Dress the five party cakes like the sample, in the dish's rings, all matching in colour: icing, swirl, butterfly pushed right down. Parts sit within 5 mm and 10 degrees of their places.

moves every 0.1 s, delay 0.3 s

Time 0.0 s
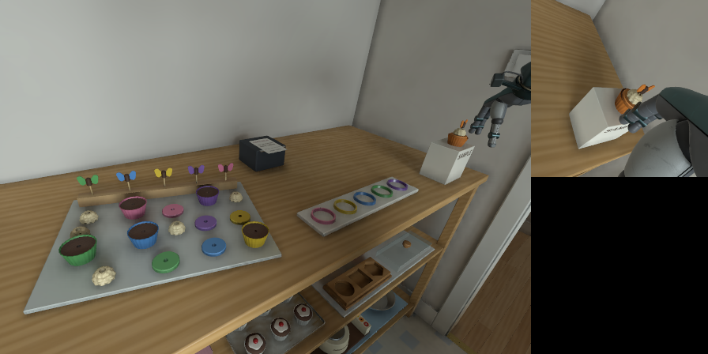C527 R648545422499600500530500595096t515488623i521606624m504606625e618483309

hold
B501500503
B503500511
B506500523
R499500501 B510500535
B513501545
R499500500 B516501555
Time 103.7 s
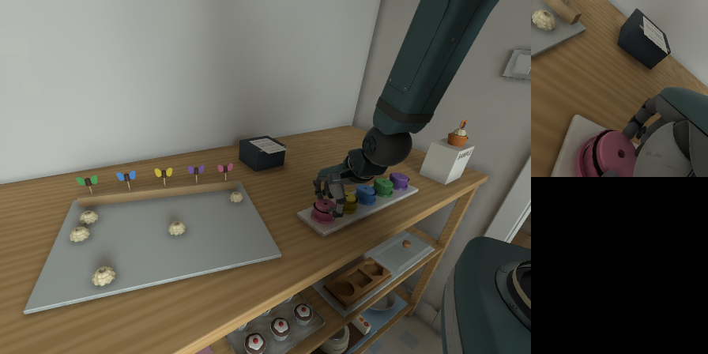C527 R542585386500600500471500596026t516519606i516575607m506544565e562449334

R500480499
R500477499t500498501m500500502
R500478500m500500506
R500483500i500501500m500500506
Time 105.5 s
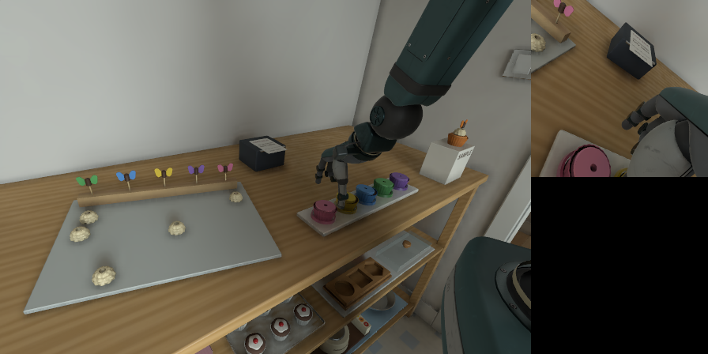C527 R542573385500600500471500596068t515491624i515605624m506543574e566442321

R496492501500499500500t500514502i500489502
R491487502500498500500t500514501i500487501
R480485505500495500500i500487500
R469487509500493500500i500489500
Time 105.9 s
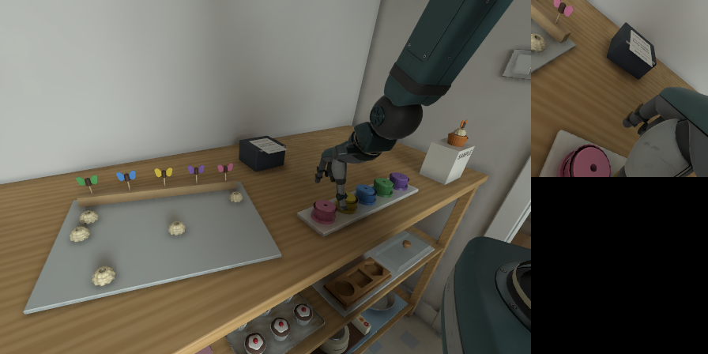C527 R542573386500600500471500596066t515492623i515602625m506543574e566441320

R458490512500491500500t500503498i500488500
R452494513500490500500t500510500i500489500
R449497513500490500500t500512500i500495500
R447499512500491501500t500501500
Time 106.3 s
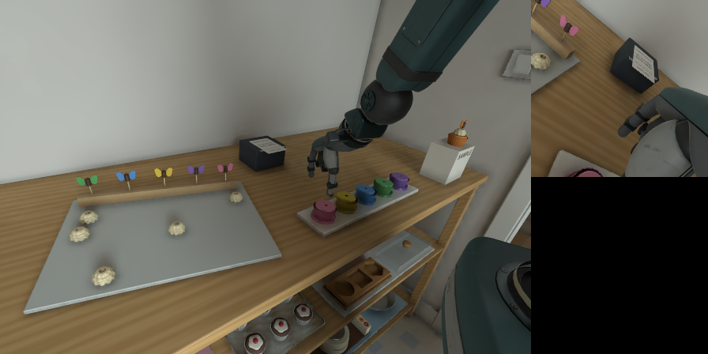C527 R533567388500600500463500593046t515504624i515586625m506543574e564441318

R447502512500491501500t501506499i501491499m500500499
R448505512500492501500t500502500i500497500m500501500
R449511512500492501500t500504500i500499500m500501500
R452517511500493501500t500505500i500497500m499500500
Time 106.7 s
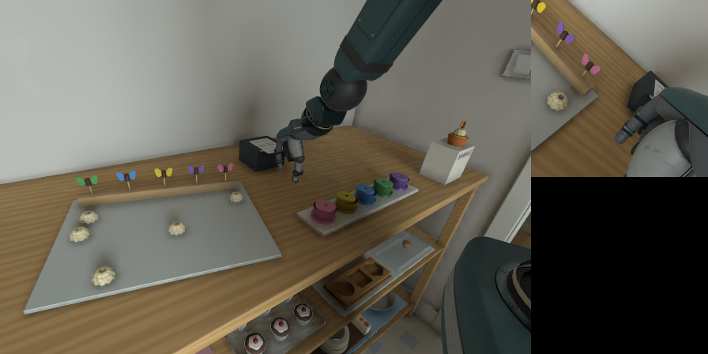C527 R512566394500600500451500587034t515512624i515578625m506543574e555445324

R462524509500495501500t500502500i500501500m500499500
R474527506501497501500
R486525503501498501500
R493520500
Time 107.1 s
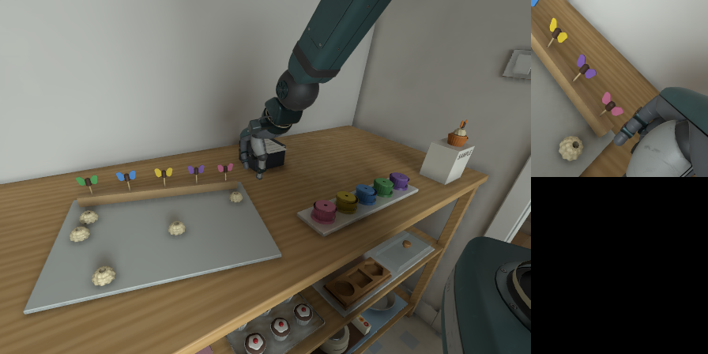C527 R493571400501600499442501581026t515518624i515573625m506544574e545453332

R497511499
R499504500
hold
hold
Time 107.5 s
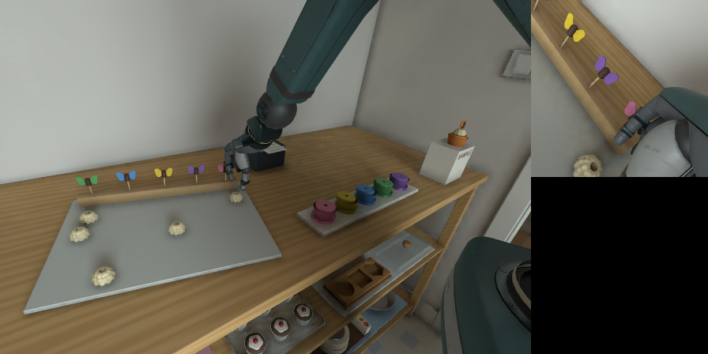C527 R487580401500600500440500580026t515518624i515575625m506543574e540459337

R500505500
R500511500
R500516500
R500517500
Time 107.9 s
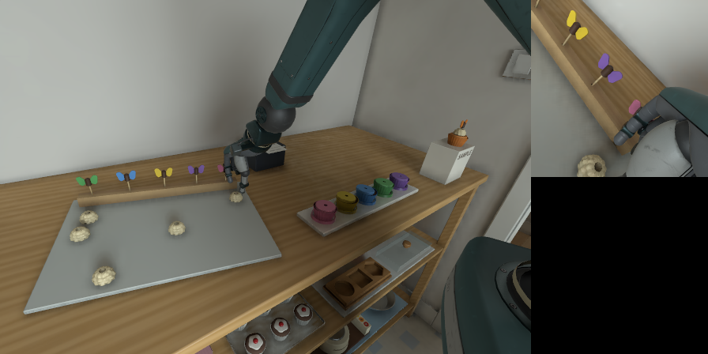C527 R487581401500600500440500580026t515518624i515575625m506543574e540459337

R500514500
R500510500
R500505500
hold
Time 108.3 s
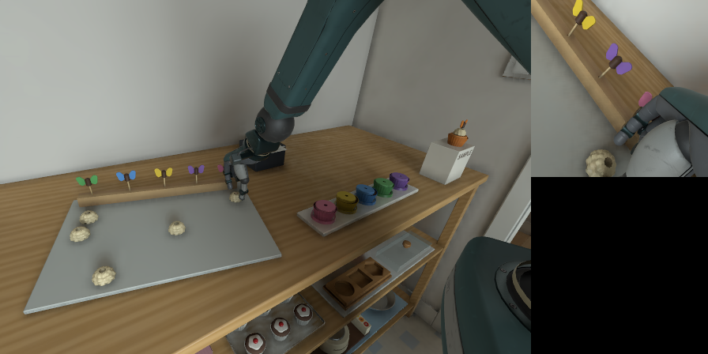C527 R487587401500600500440500580027t515518624i515575625m506543574e537463340

hold
Rt500505500i500495500
hold
hold
Rt500504500i500495500m500501500
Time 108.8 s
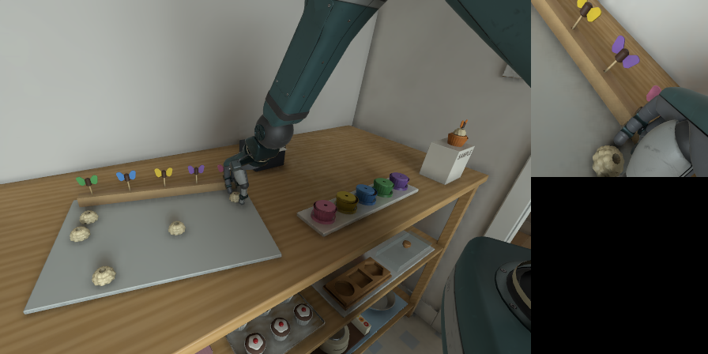C527 R487589401500600500440500580026t515518624i515575625m506543574e537464341

Rt500504500
Rt500504500i500495500
Rt500502499i500497499
Rt500505499i500494499m500500497
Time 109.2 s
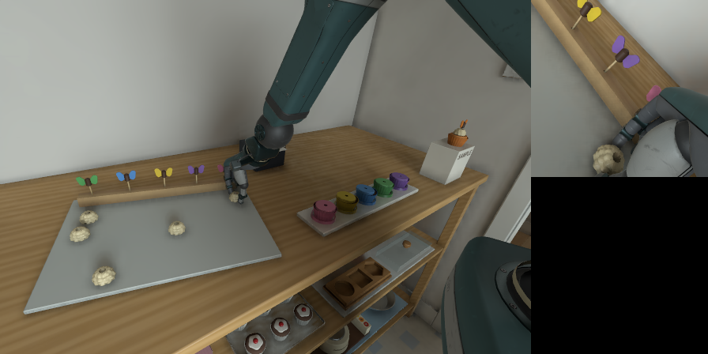C527 R487589401500600500440500580019t515523624i515569625m506543574e537464341

R500499500
R501494500t500507499i501494499m500500497
R501487500t500508499i501493499m500500497
R504479501500501500500m500500497
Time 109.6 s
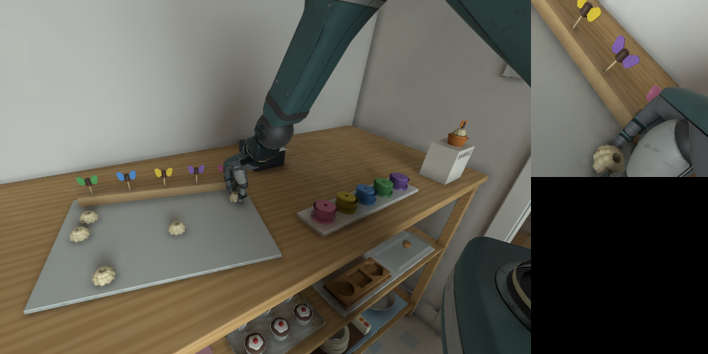C527 R487589401500600500440500580018t515523624i515568625m506544572e537464341

R510473503500502500500m500500497
R522469506500504500500
R533470509500506500500i501493498m500500497
R543477512499509500500
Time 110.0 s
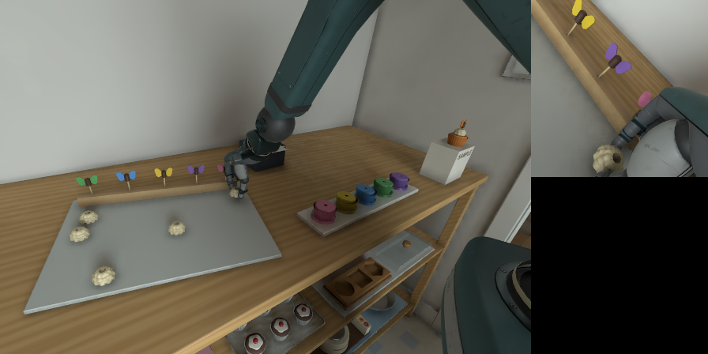C527 R488583401500600500441500581017t515524624i515568626m507544569e541459337

R550486514499511500500
R554493515500511499500
R556497516500511499500
R556499516500512499500
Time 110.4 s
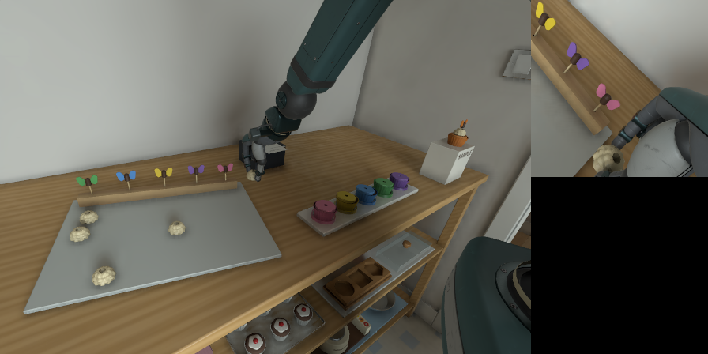C527 R503572405499600500450500586017t515524625i515568625m507544565e551451333

R556500516500512500500
R556501515500512500500
R557500515500512499500
R557500516500512499500
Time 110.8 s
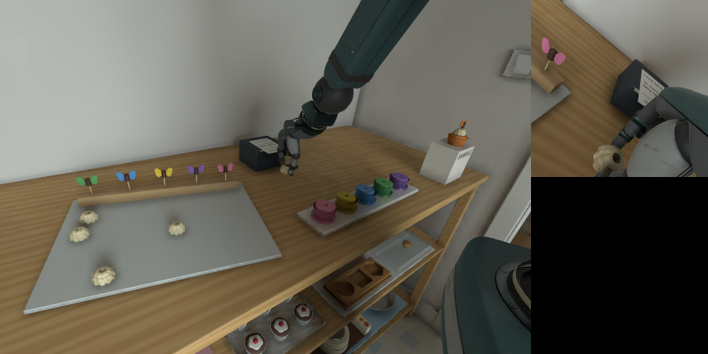C527 R525571411500600500465500594017t515524625i515568625m507544565e559449334

R557500516500512500500
R557500515500512500500
R557500515500512500500
R557500515500512499500
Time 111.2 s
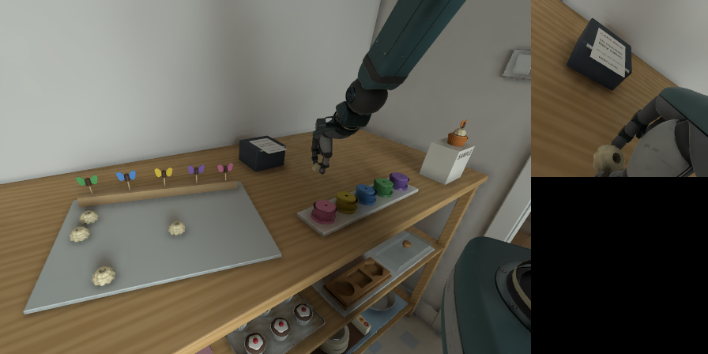C527 R547571417500600500482500598017t515524625i515568625m507544565e567449336

R557500515500512499500
R557500514500511499500
R557500514501511499500
R556501514501511500500
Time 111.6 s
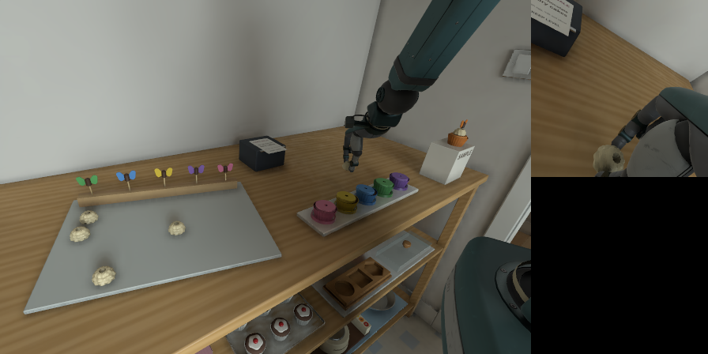C527 R569571423500600499499501600017t515524625i515568625m507544565e576450338

R555502514500511500500
R551503513500509499500
R544505510500507499500
R532507507500505499500
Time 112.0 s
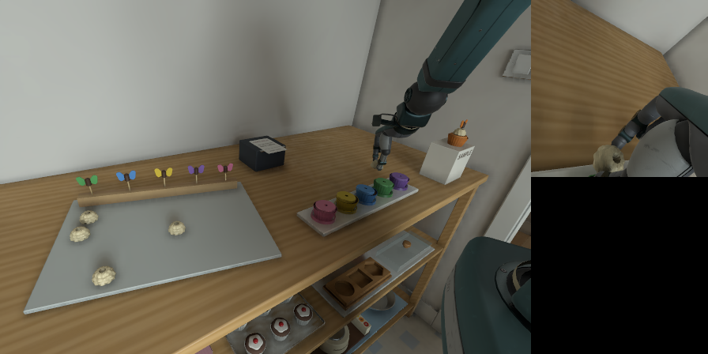C527 R592571429499600500515500599017t515524625i515568625m507544565e584453342

R522507505501504500500
R512505503
hold
R501500499
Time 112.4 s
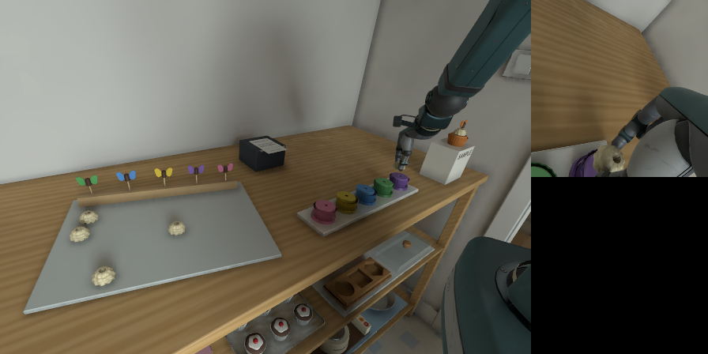C527 R608573433500600499525501597017t515524625i515568625m507544565e590457345

hold
hold
hold
R500506500
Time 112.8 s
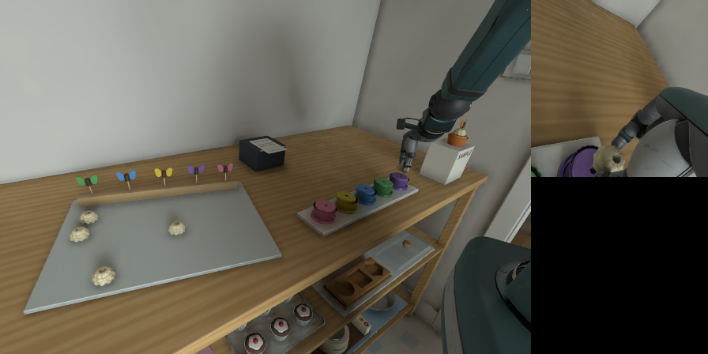C527 R609574433500600500526500597017t515524625i515568625m507544565e590458346

R499512500
R499513501
R499510501
R500505500
hold
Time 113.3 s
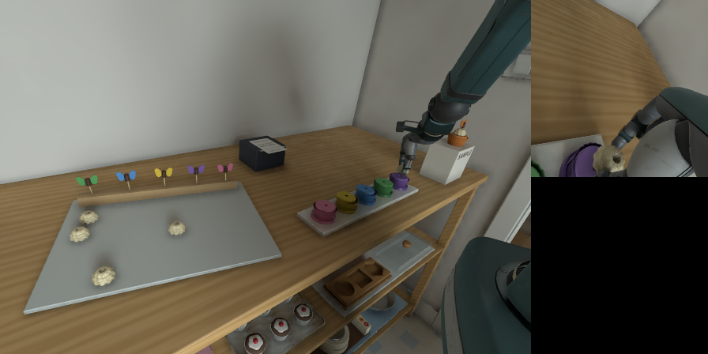C527 R609578433500600500526500597017t515524625i515568625m507544565e591460348

hold
Rt500504499i500497499
Rt499500500i500499500
Rt500498500i500502500
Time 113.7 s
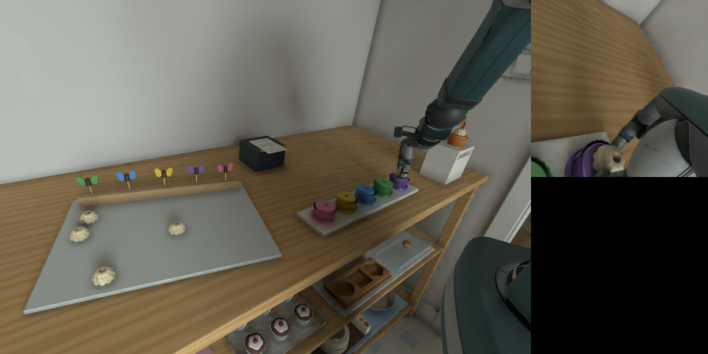C527 R609579433500600500526500597017t515524625i515568625m507544565e591460348

Rt500496500i500504500
Rt500493500i500507500m500500502
Rt500495500m500499505
Rm500500506
Ri500501500m500500506
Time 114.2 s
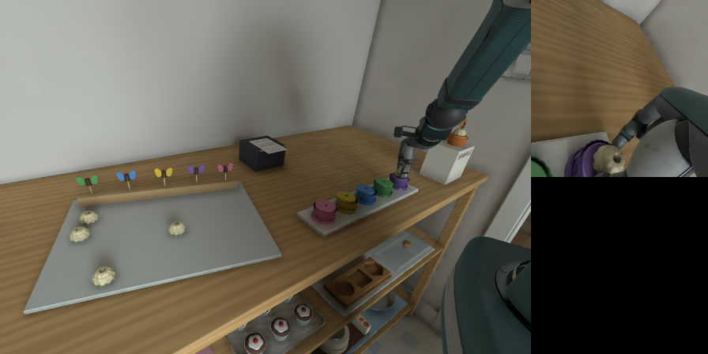C527 R609579433500600500526500597021t515521625i515571625m507544565e591460348

R499496499
R497487499500499500500m500500503
R488483495500498500500
R474484488500495500500t500501500
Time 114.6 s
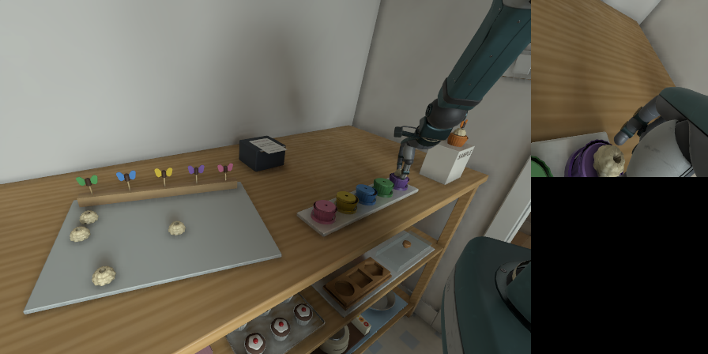C527 R609579433500600500526500597027t515517625i515576626m507543572e591460348

R460489482500493500500
R451494479500491500500
R448497477499490500500
R446499477499489500500
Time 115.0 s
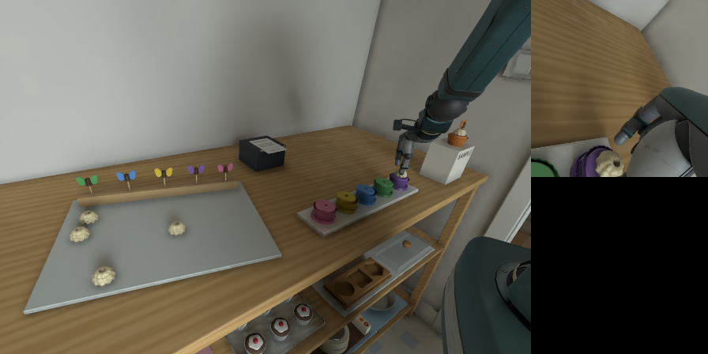C527 R602573430500600501521499598027t515518625i515576626m507543574e586454342

R445499477500489500500
R444500477500489501500
R445500476499488501500
R444500476499488500500
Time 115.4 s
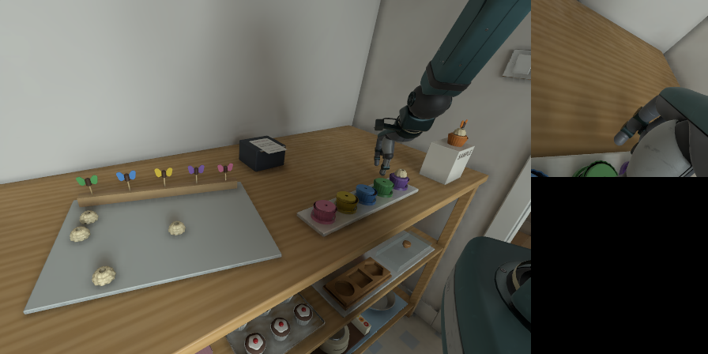C527 R581572420501600500506500600027t515518625i515576626m507543574e578449337

R444500476500487500500
R444501477500487501500
R444501477499487501500
R443500476499486501500
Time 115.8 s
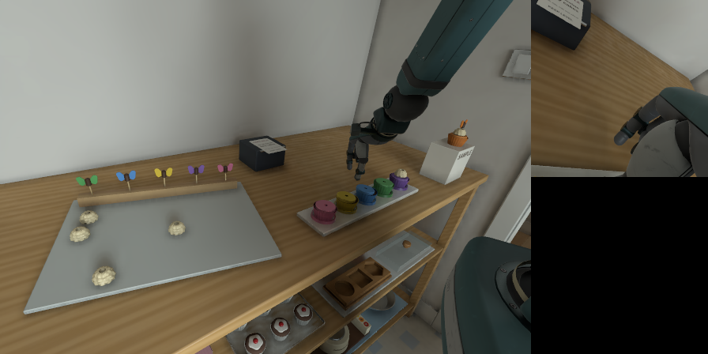C527 R559572411501600500489500599027t515518625i515576626m507543574e570446332

R443500475500486500500
R443500475500486501500
R443500476500486501500
R443500476500486501500
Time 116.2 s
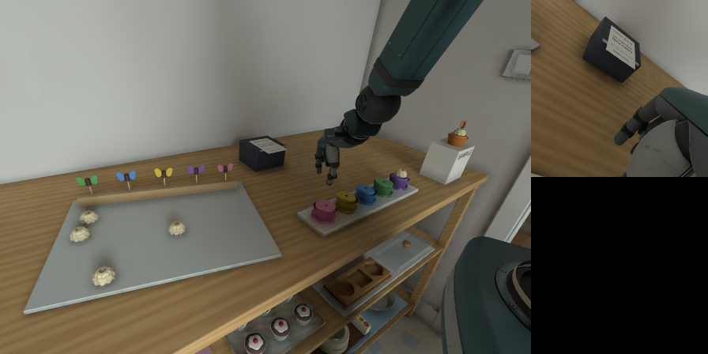C527 R538572401501600500470500595027t515518625i515576626m507543574e562445328

R443500475500486500500
R443500475499486500500
R443500475499486501500
R443500475500487501500
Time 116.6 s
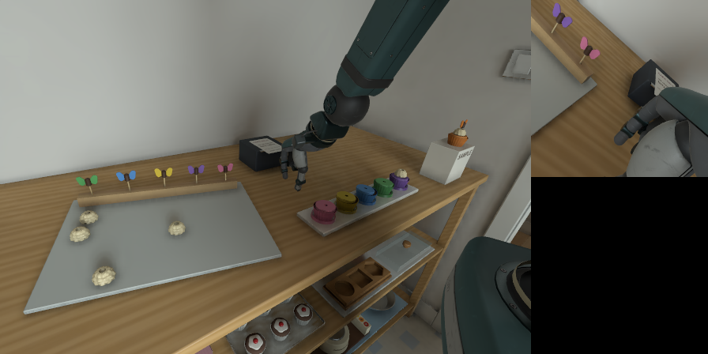C527 R516572392500600501452500587027t515518625i515576626m507543574e555446325

R443500474500487501500
R443500474500487501500
R444501474500488501500
R444504475499489500500
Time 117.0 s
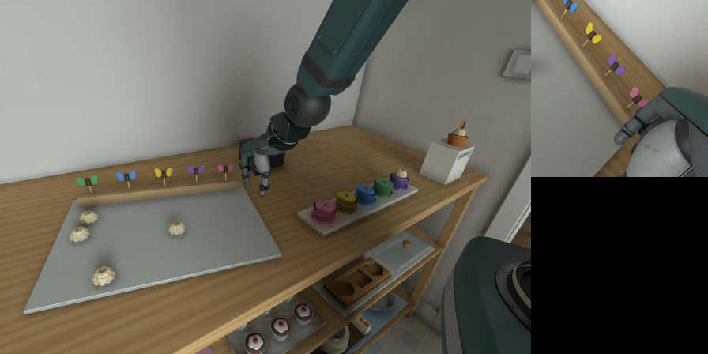C527 R493572382500600500435500576027t515518625i515576626m507543574e546448323

R448508476499490500500
R454513478500491501500
R465516483500493501500
R478518490500496501500
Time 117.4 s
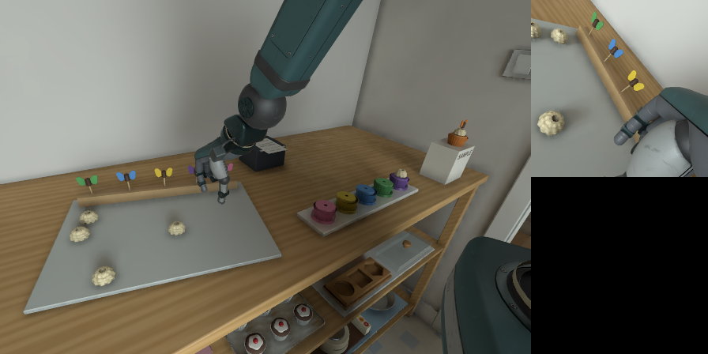C527 R471573373501600500423501564027t515518625i515576626m507543574e536452322

R489515495
hold
hold
hold
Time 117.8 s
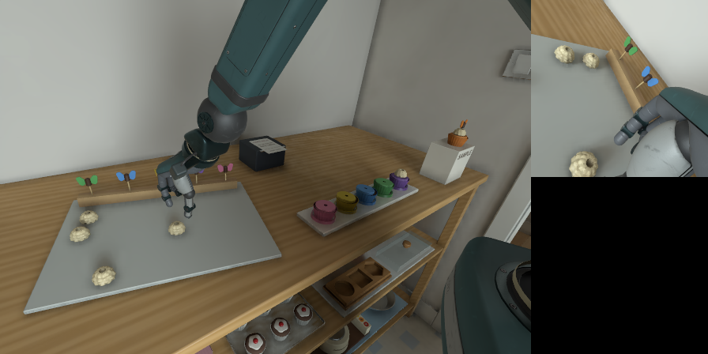C527 R459580367500600500418500558027t515518625i515576626m507543574e528457323

hold
R500506500
R500512500
R500517500
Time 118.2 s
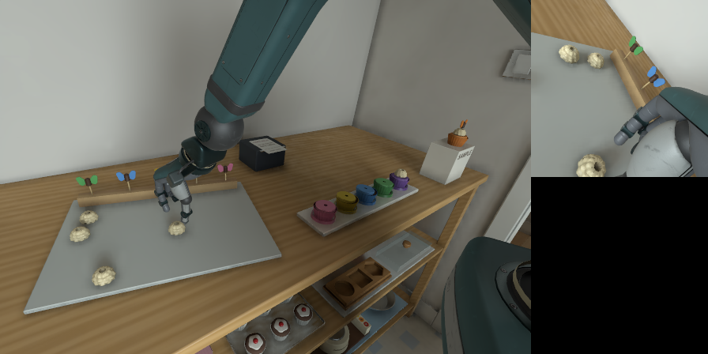C527 R459581367500600500418500558027t515518625i515576626m507543574e528458323

R500517500
R500514500
R500509500
R500505500
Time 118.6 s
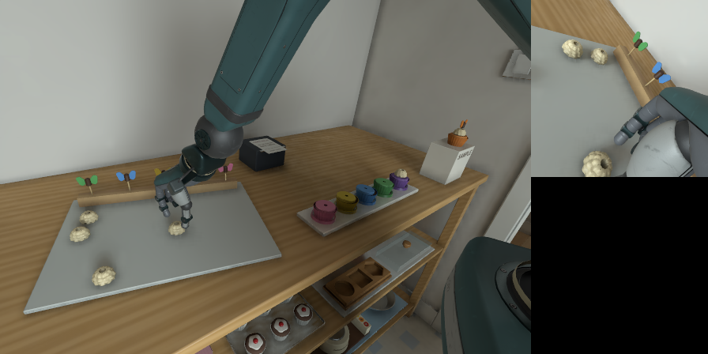C527 R459586367500600500418500558027t515518625i515576626m507543574e525461325

hold
hold
hold
hold
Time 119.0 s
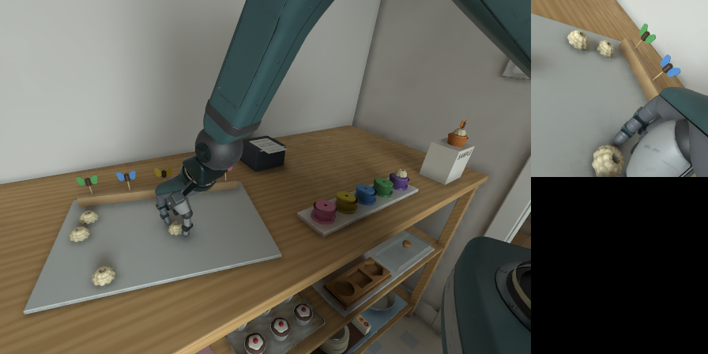C527 R459589367500600500418500558027t515518625i515576626m507543574e524463326

Rt500504500i500496500
Rt500505500i500495500
Rt500505500i500495500
Rt500505500i500494500
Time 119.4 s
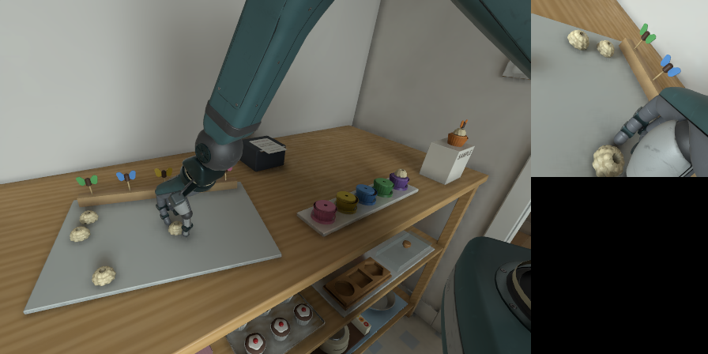C527 R459589367500600500418500558027t515518625i515576626m507543574e524463326

Rt500505500i500494500
Rt500505500i500494500
Rt500502499i500498499
Rt501505498i501494498m500500498
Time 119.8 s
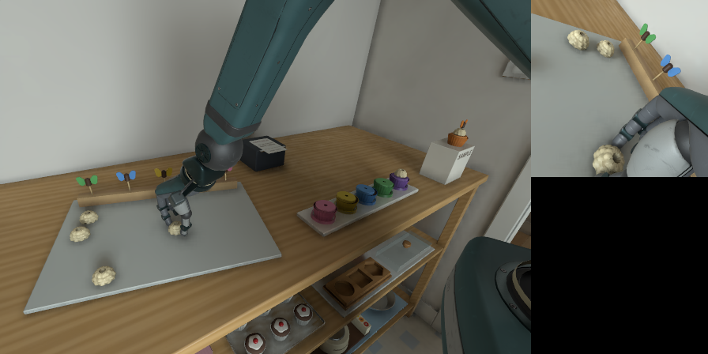C527 R459589367500600500418500558018t515524625i515569626m507543574e524463326

Rt501507498i501493498m500500497
R500495500m500500497
R501488501m500500497
R504479502m500500497
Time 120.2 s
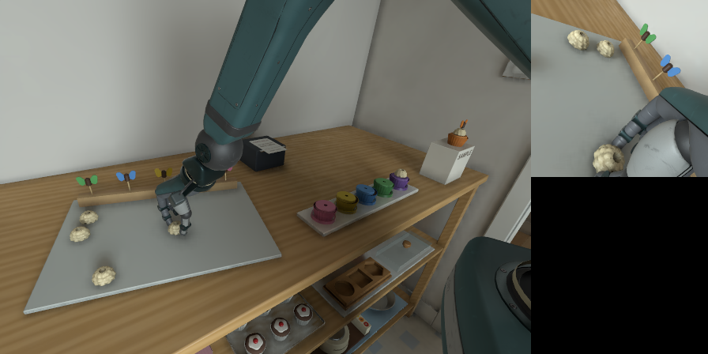C527 R459589367500600500418500558016t515525624i515567625m507544573e524463326

R510472504500501500500m500500497
R521469508500504500500
R533471513499507500500m500500497
R543477519500509500500
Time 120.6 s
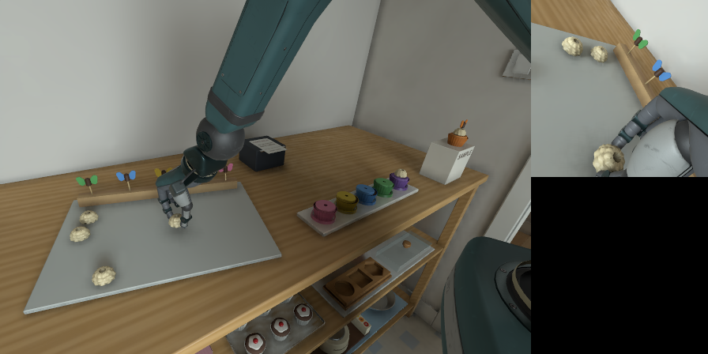C527 R460581368500600501419499558015t515525624i515567625m507544569e528458323

R549485522500510499500
R553493523500511499500m500501498
R555498523500512499500
R555500524500513499500
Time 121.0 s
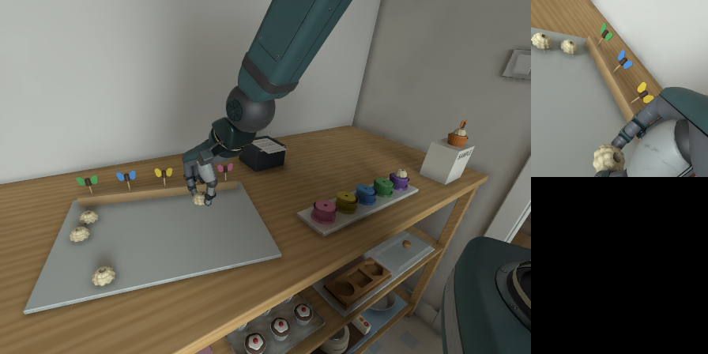C527 R477572374499600500426499567015t515525624i515567625m507544566e540449321

R555500524500513499500
R556500525500513499500
R556500525500514499500
R557501525500514500500
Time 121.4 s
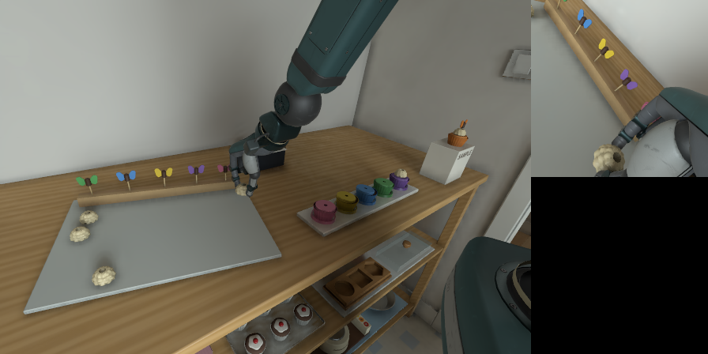C527 R498571383500600500439500579016t515525624i515567625m507545565e550446323

R557501524500514500500
R557500524500514499500
R557500525500514499500
R557500525501515499500
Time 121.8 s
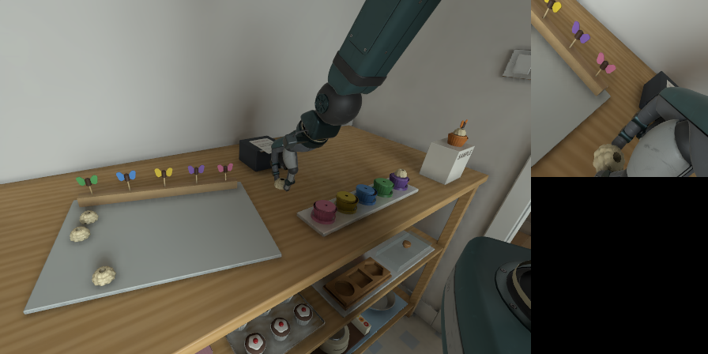C527 R520571392499600500456500590016t515525624i515567625m507545565e558445325

R558501524501515500500
R558501524500514499500
R558500524500514499500
R558500524500514499500
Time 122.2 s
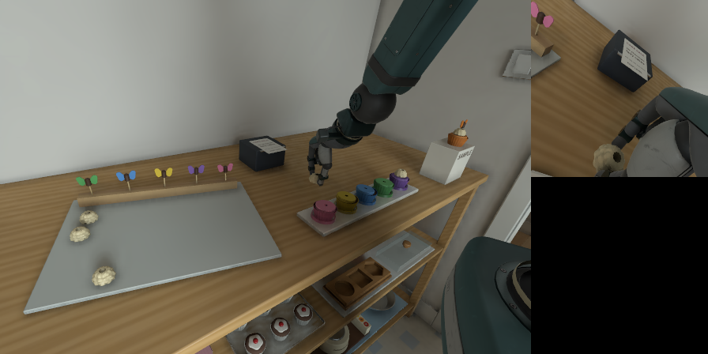C527 R543571401499600500476500597016t515525624i515567625m507545565e566445327

R558500523500513499500
R558501523500513499500
R557502523501513499500
R553503521501511499500
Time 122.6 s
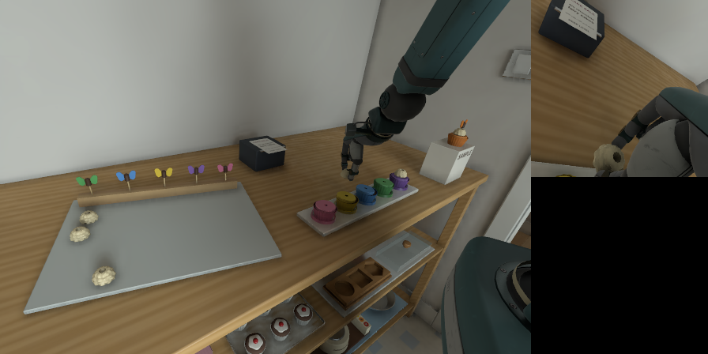C527 R565571410500600499495501600016t515525624i515567625m507545565e573446331

R548505519500509499500
R537507515500507499500
R526508510501505500500
R515506505501503500500
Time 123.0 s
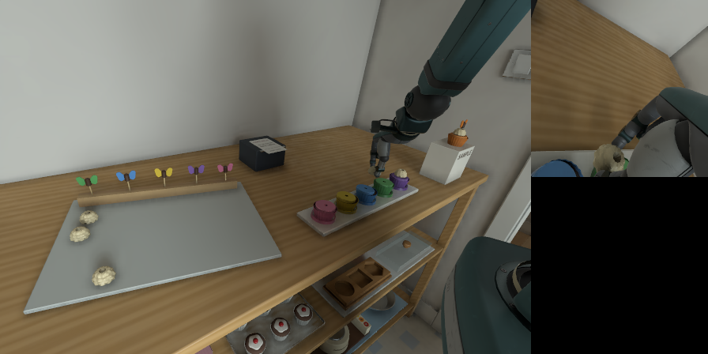C527 R585572419500600500511500599016t515525624i515567625m507545565e580449337

hold
hold
hold
R501506499
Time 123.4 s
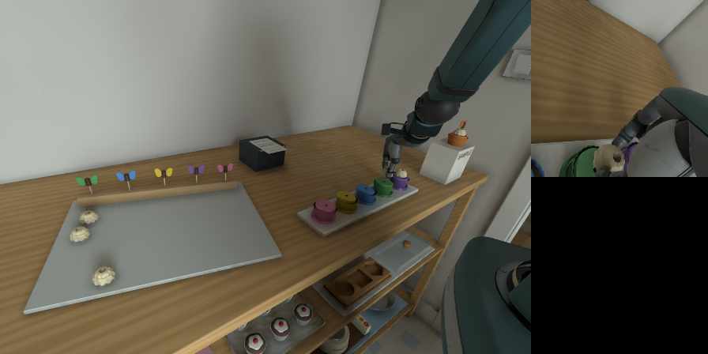C527 R592574422500600500516500599016t515525624i515567625m507545565e583452340

R500512499
R500513500
R500511500
hold
